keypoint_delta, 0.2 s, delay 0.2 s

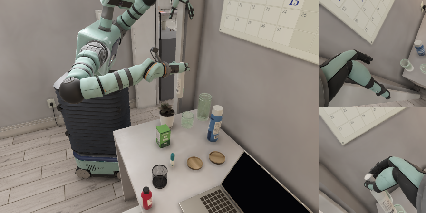R 99 338 864, 26 25 93, 96 1 -27, 15, tips 13 26 104, 18 53 105, 3 54 105. L 102 165 1040, 0 100 0, -100 0 5, 81, tips 13 10 103, 18 -89 104, 3 -89 105. Camera 703, 0 55 84, 100 0 0

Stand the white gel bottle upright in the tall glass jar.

R582495539511501497483501506t502516494i499488496m500494498 L500500500500500500500500500
